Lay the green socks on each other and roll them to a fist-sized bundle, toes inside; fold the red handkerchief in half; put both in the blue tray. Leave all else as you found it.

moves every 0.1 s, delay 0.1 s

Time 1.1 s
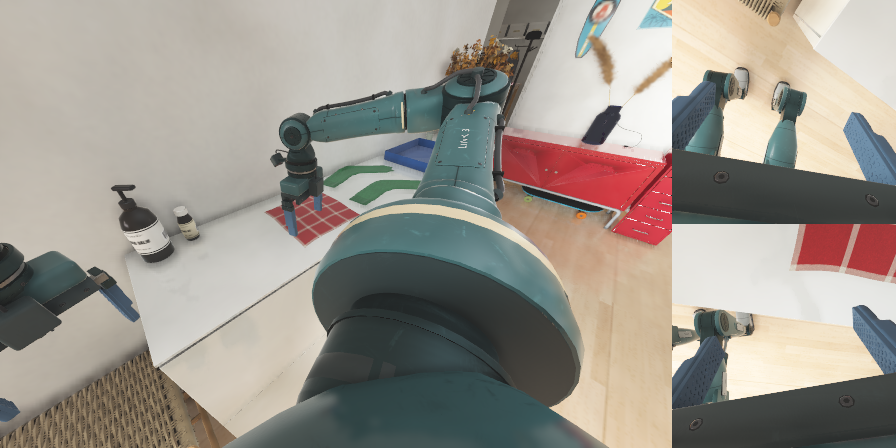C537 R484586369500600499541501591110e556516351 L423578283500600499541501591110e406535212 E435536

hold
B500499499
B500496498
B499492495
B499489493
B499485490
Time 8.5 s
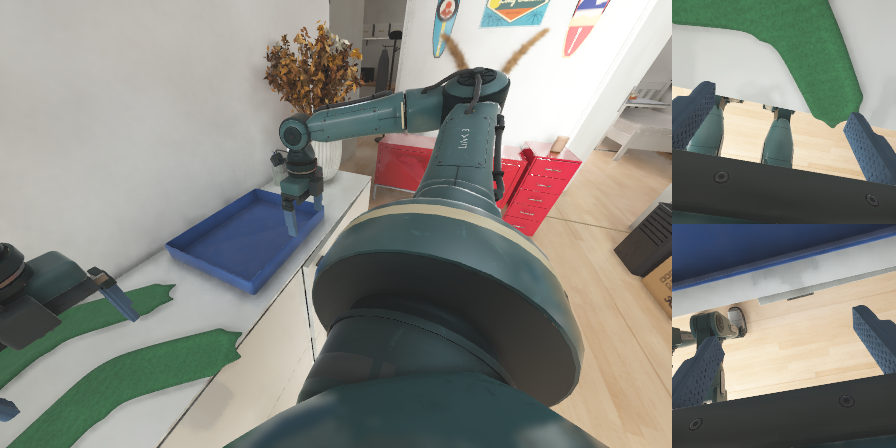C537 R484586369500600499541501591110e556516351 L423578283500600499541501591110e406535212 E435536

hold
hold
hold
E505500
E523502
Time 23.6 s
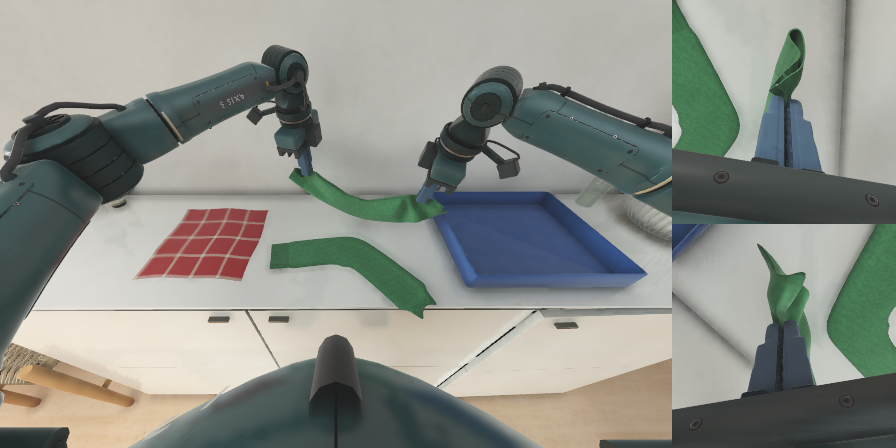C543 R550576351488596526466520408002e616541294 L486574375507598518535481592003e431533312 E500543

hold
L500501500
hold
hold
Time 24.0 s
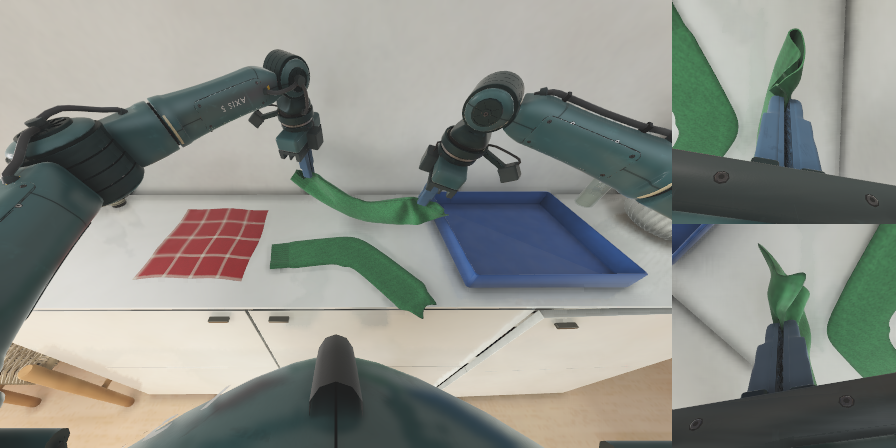C543 R550576351488596525466520408002e616541294 L486574375507598518535480592003e431533312 E500543

hold
hold
hold
hold
hold
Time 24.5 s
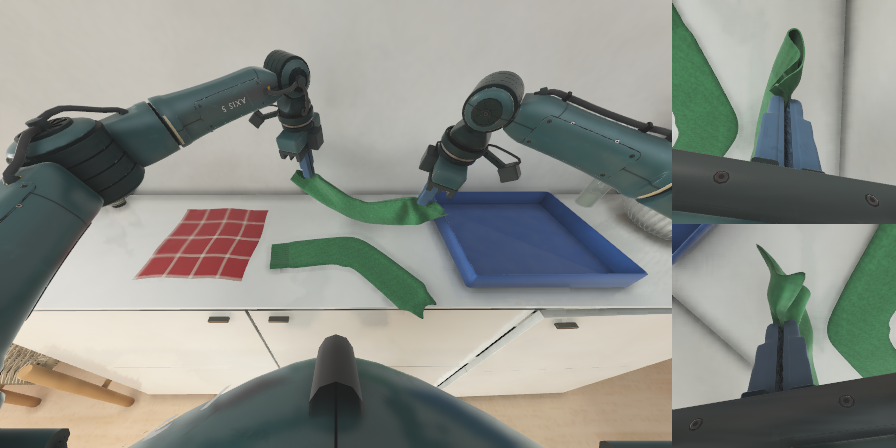C543 R550576351488596525466520408002e616541294 L486574375507598518535480592003e431533312 E500543

hold
hold
hold
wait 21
R497509492503500499500 L496509493503500499500
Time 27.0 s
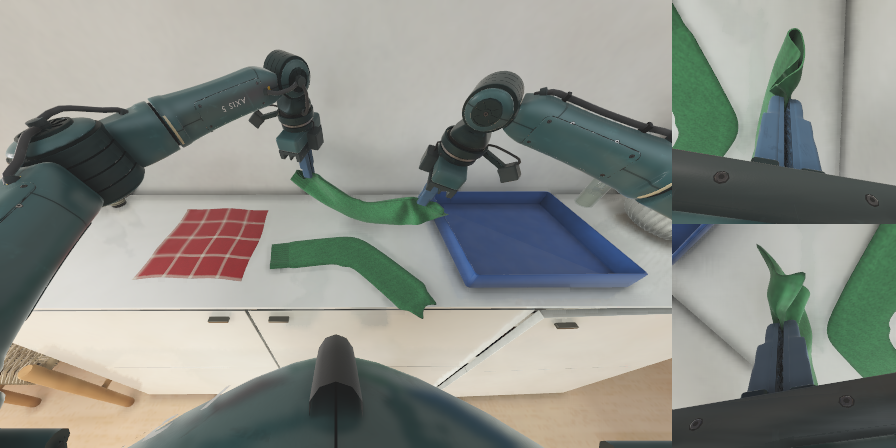C543 R550576351488596525466520408002e616541294 L486574375507598518535480592003e431533312 E500543

R493518484506500498500 L493517485505500498500
R491520482506500497500e500532497 L492520483506500497500
R492517484505500497500e491555500 L493518485505500497500
R494517485504500498500e486559498 L493517485505500498500
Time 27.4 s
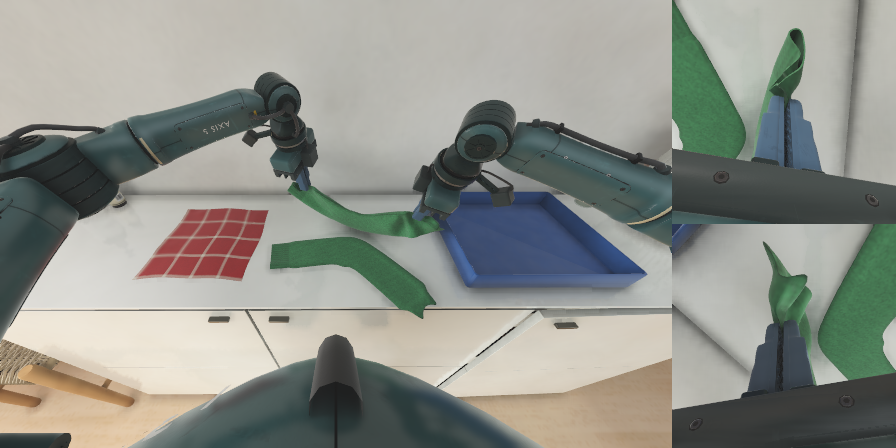C543 R546584344491594533467528410002e616554293 L483582369510596526534472590003e419538309 E500543

R492519482506500497500e484557494 L492519481506500498500
R490522477508500496500e481555490 L490523477507500497500
R489523475507501497500e483548486 L489524475506500497500
R490522476e485539485 L489523474
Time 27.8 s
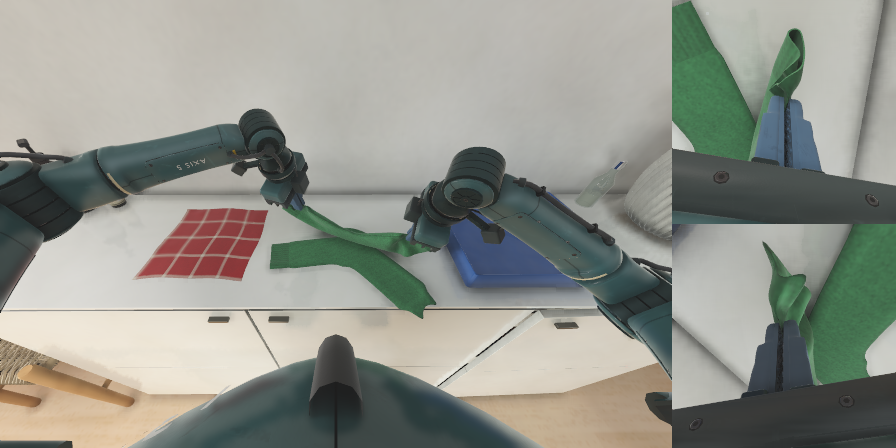C543 R543592335494590542467538414002e609578288 L479591359513593536532462587003e407544302 E500543

R490520477501500499500e486532486 L490521475
R490519476e487529485 L490521475500500500500
R490518476e488526485 L490520475
R491517476e488524484 L490519474
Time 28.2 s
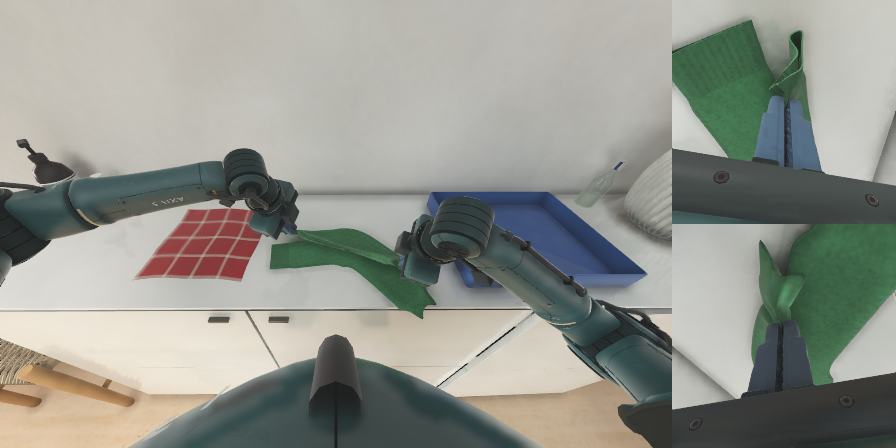C543 R539601324495590543467539414002e603590282 L475600348514592536532461586003e399548297 E500543

R491516478e489521484 L490517475
R492514479e490518485 L491515477
R495509486e494511490 L494510484
R498503494e497505496
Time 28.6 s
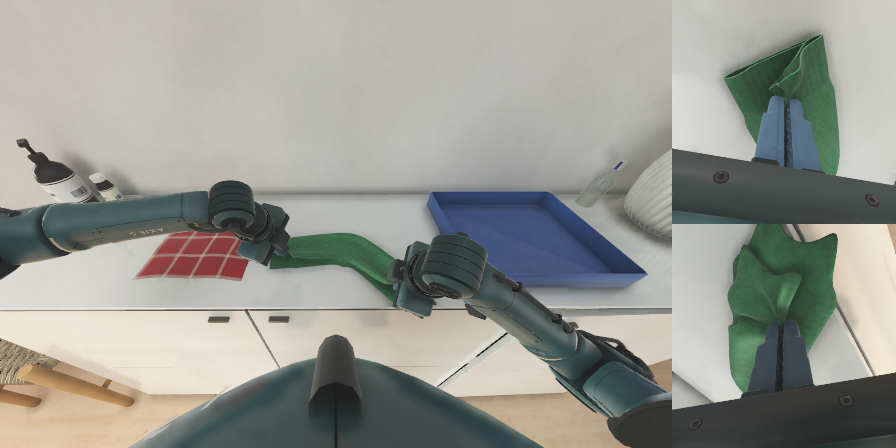C543 R536606316495590543467539414002e599598276 L471606338514592536532461586003e394551292 E500543

L500501499
hold
hold
R500500500500500500524 L500500500500500500523
hold
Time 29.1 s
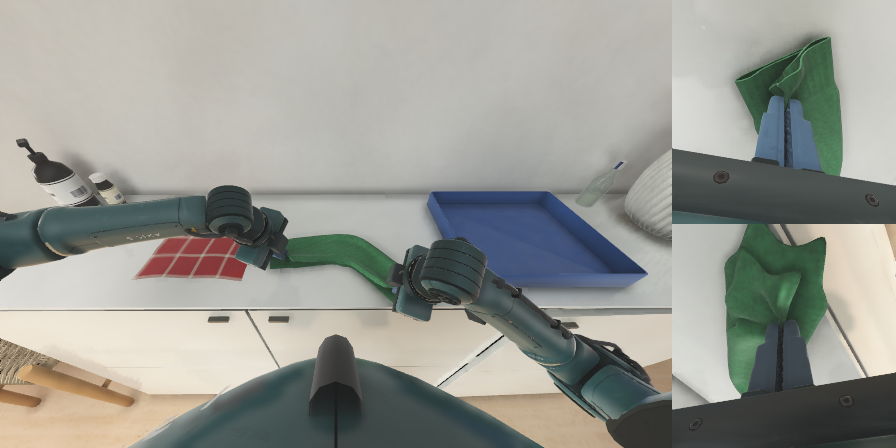C543 R536606316495590543467539414004e599598275 L471607338513592536532461586004e394551292 E500543

hold
hold
R500498500500498500500 L500498500
R500489500498492498500e506486514 L499491496
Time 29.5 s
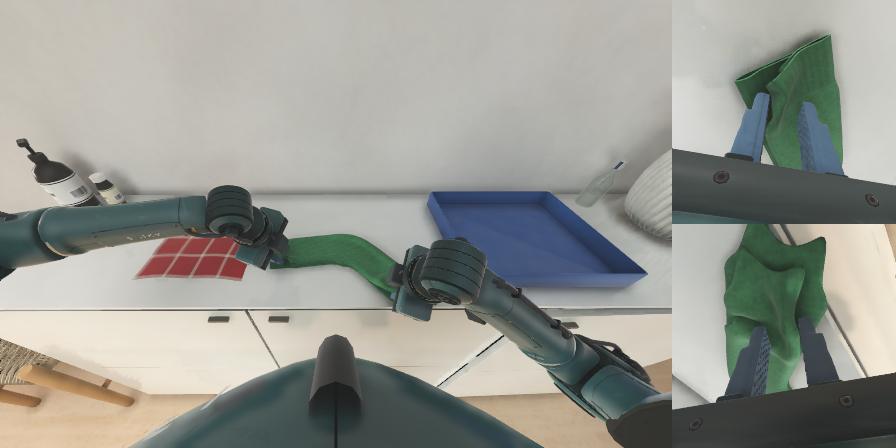C543 R536606316495590543468539414026e599598275 L471607338513592536532461586026e394551292 E500543

R500479500495485496503e511472527 L498483493500501500500
R500478501493480495500e510471526 L495478492500504501500
R500484501493478494510e507476519 L493478493499509503507
R501492500493480495500e511476513 L489480494497516505500
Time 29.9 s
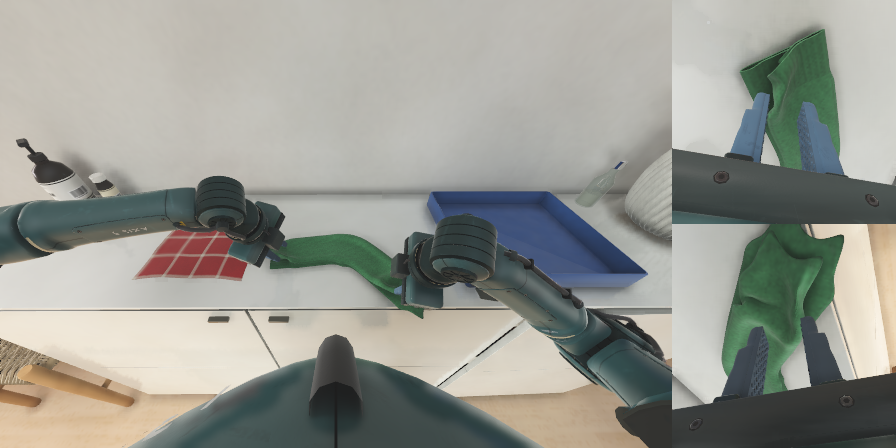C543 R536599316491593535492534406034e603587285 L470599335514592535536462585027e391546290 E500543

R502497500494482496508e516472510 L486482495495522507506
R504498500494483496500e517470508 L484482496494525508500
R505499500494483496508e515469507 L481483497495526508505
R506499500495483496500e514470505 L478484497495526508500
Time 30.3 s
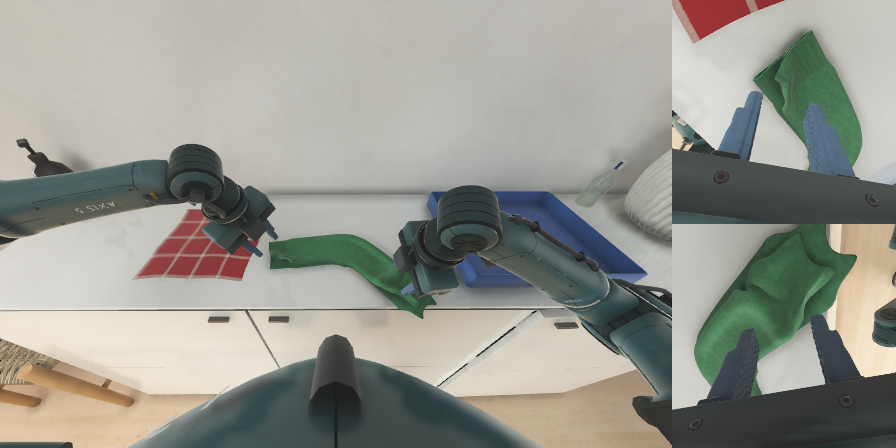C543 R537597316490597523520525405049e610575289 L464591333515596524566473570041e388541286 E500543

R508499500495482496508e512472503 L475485497495526508505
R509499500494482496500e511478501 L472487498495526508500
R510499500494483496508e508480501 L469489499495526508505
R511499500494483496500e507484500 L466490500494526509500
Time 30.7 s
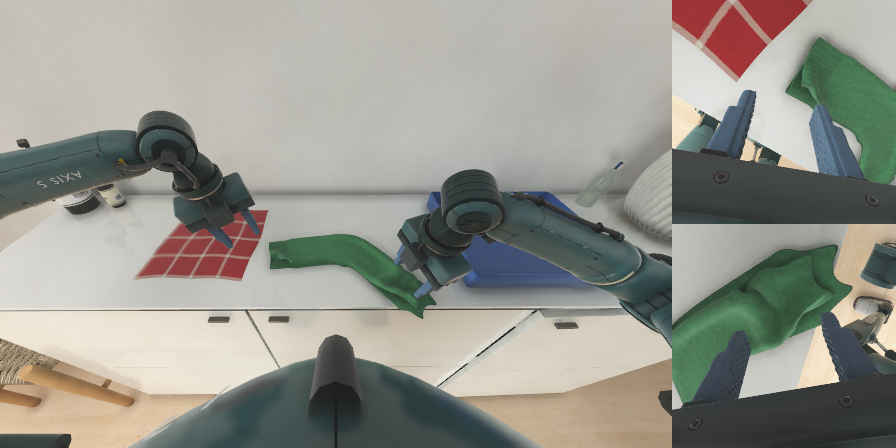C543 R540597316492599513547515413065e615564290 L452585332511599511590486541051e385538282 E500543

R512500500495483495505 L464492501495525509503
R511500500495485496500 L467495502495522507500
R509500500496489497500e504492499 L472497503496518506500
R505500501498494498500e503492500 L483498502498511504500
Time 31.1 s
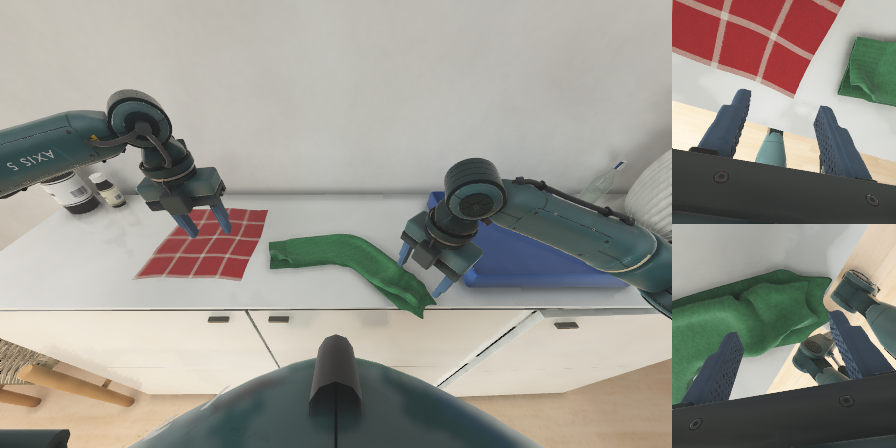C543 R545596316496600504566506425074e617560290 L438581332502600501600498508055e383537280 E500543

hold
hold
R500500500500500500500
hold
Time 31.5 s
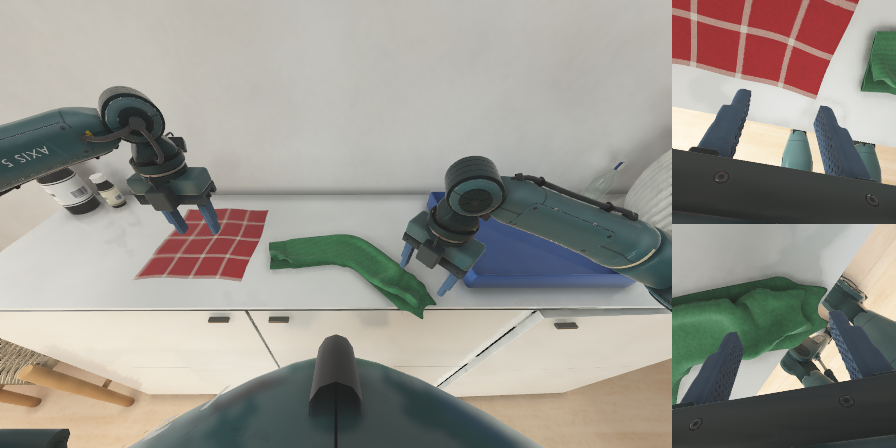C543 R546597316497600503569504428074e617560290 L435581332500600500600500501055e383537279 E500543

R500501500500500500503
R502510502501500501500
R504519504501501501503
R504525505501501501500
R503526504502500501500
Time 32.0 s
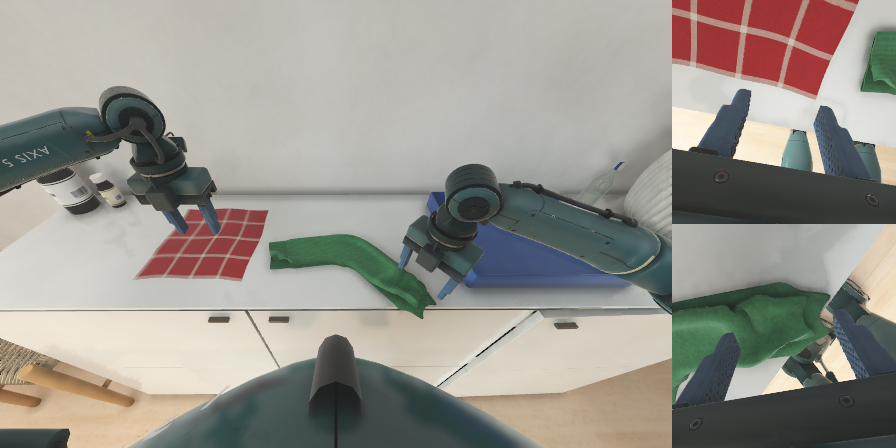C543 R547602317496600504569506427080e618562288 L435581332500600500600500501055e383537279 E500543

R502524502
R501519500
R500510500
L500501500
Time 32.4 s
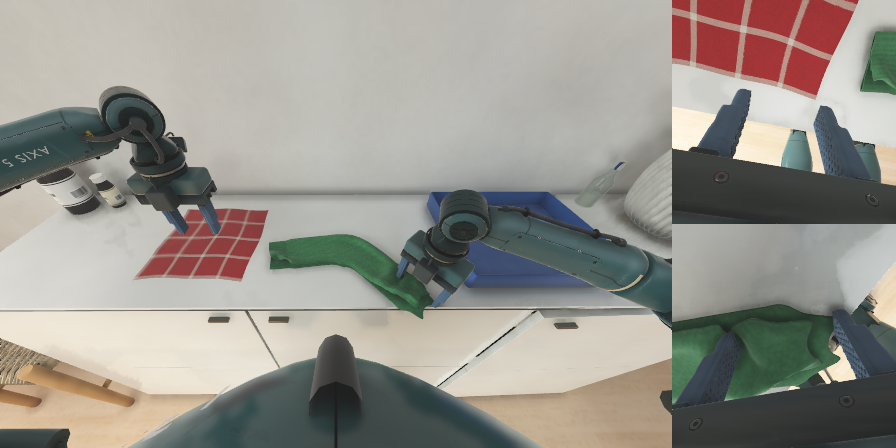C543 R548610318495600505569507428080e619565286 L435581332500600500600500501055e383537280 E500543

R500506500
hold
hold
R499506501501500502488
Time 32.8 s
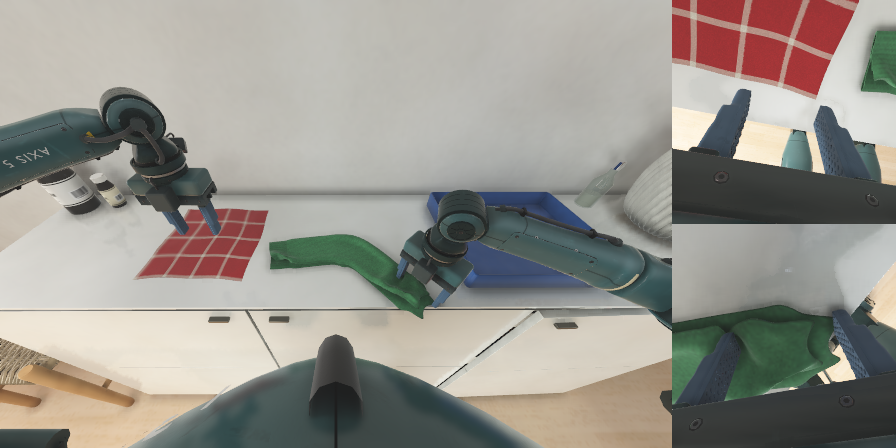C543 R548610318496600505569506428080e619565286 L435582332500600500600500501055e383537280 E500543

R497507502502500502475
R494507505
R492507507502500503490
R493506509503500504490
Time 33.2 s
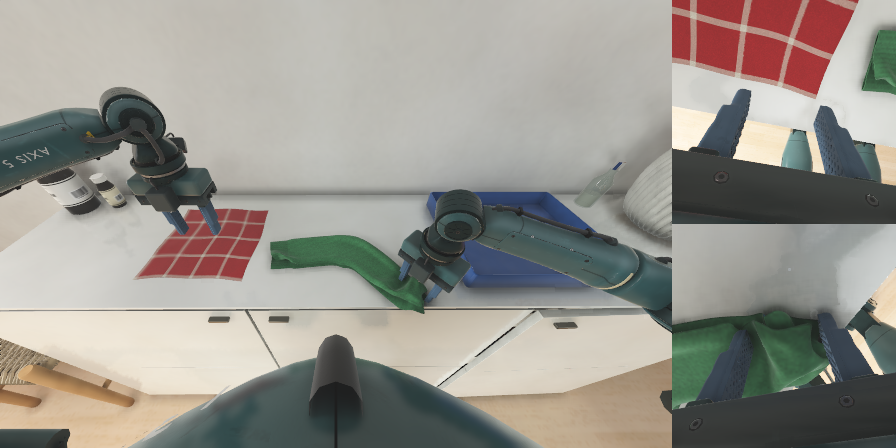C543 R546611320495600505569507428056e617566287 L435582332500600500600500501055e383537280 E500543

R493507509504500504490
R492507509506500505490
R492507508507500507490
R493507507508500508490
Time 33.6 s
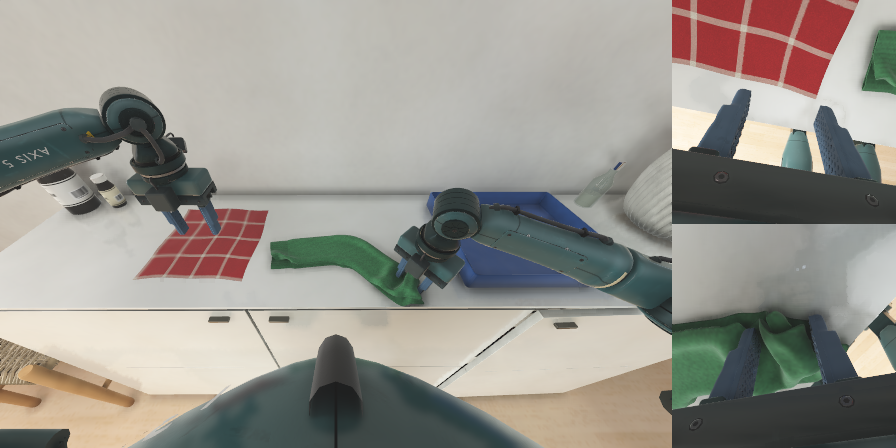C543 R543610323490599511568515428037e618566287 L435582332500600500600500501055e383537280 E500543

R494506506506500507490
R494501507497501499490
R493494507489501491490
R492486508485500486490e466488538
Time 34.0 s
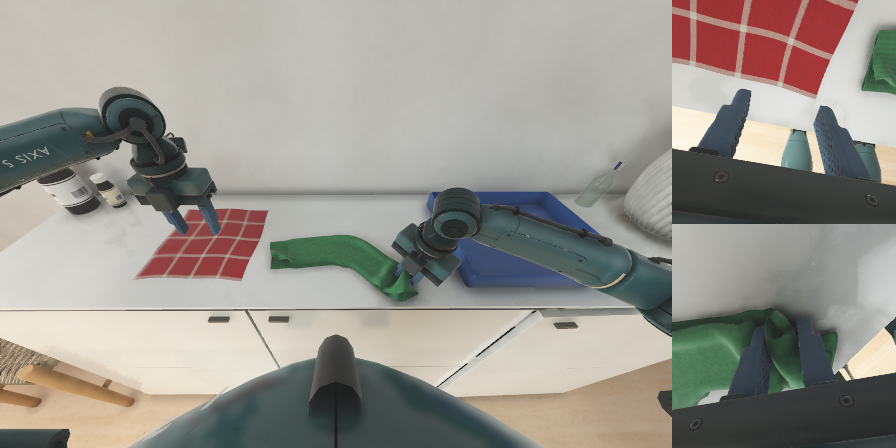C543 R541609325492599508568511427017e613566291 L435582332500600500600500501055e383537279 E500543

R493483506484500486492e468477536
R496488504490500491494e480482522
R499495501
hold
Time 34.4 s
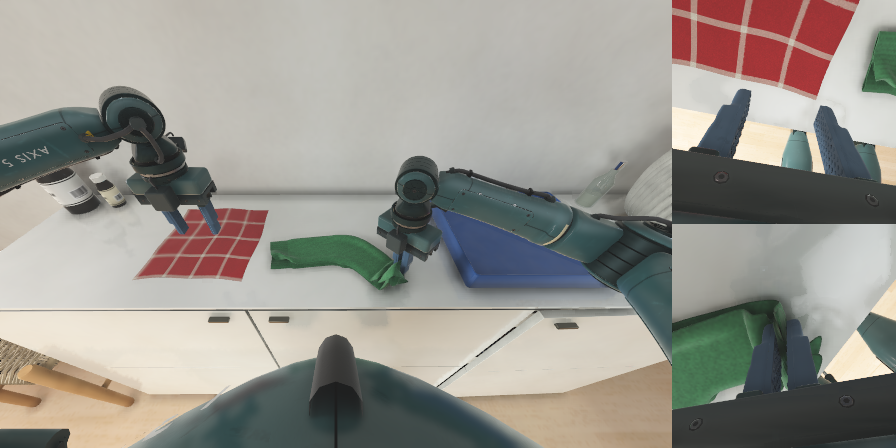C543 R539604327506600493568490427007e604560301 L435581332500600500600500501055e383536279 E500543

hold
hold
R494494507498500498500e491490509
R487487514496500497500e479480518
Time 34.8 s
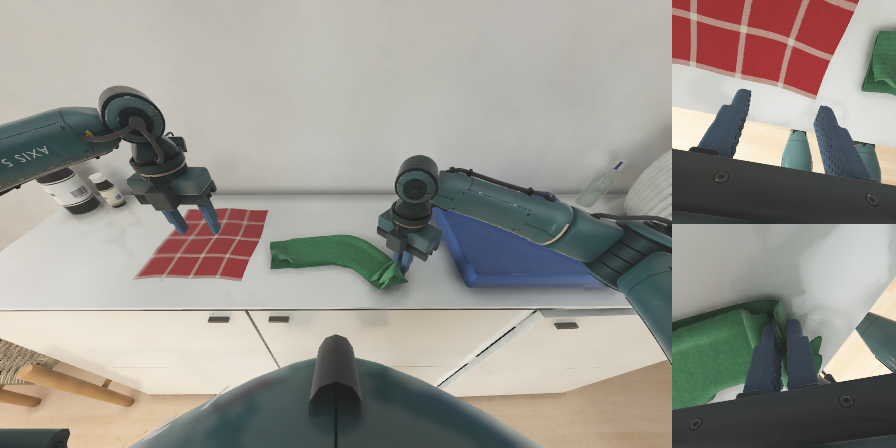C543 R538603328507599492568489428007e603558302 L435581332500600500600500501055e383537279 E500543

R480485520494499495500e469474523
R476489524493498493500e460472524
R474497526491495490500e447472524
R474503526489492488500e436475521
